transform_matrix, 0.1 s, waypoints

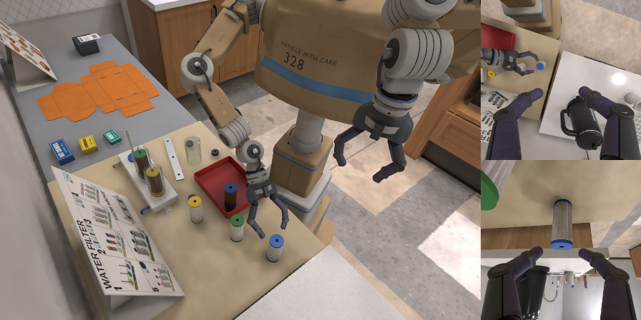R 426 97 122, 35 62 -71, -87 49 0, 54, tips 0 -35 146, 0 35 146. L 406 239 462, 0 0 -100, -1 100 0, 54, tips 0 35 146, 0 -35 147. Base. Camera 871 255 888, -58 -37 -72, -56 82 4
right matrix: -0.344 -0.873 0.346 0.426 -0.619 0.488 0.616 0.097 -0.706 -0.003 -0.708 0.122; gripper: 0.054; thumb: 0.000 -0.035 0.146; index: 0.000 0.035 0.146
left matrix: -1.000 -0.005 -0.004 0.406 -0.005 1.000 0.002 0.239 0.004 0.002 -1.000 0.462; gripper: 0.054; thumb: 0.000 0.035 0.146; index: 0.000 -0.035 0.147
base: 0.000 0.000 0.000

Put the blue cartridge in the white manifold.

right matrix: -0.344 -0.873 0.346 0.431 -0.618 0.488 0.616 0.107 -0.706 -0.002 -0.708 0.101; gripper: 0.055; thumb: 0.000 -0.036 0.146; index: 0.000 0.036 0.146
left matrix: -1.000 -0.006 0.002 0.406 -0.006 1.000 0.002 0.239 -0.002 0.002 -1.000 0.462; index: 0.000 -0.036 0.147
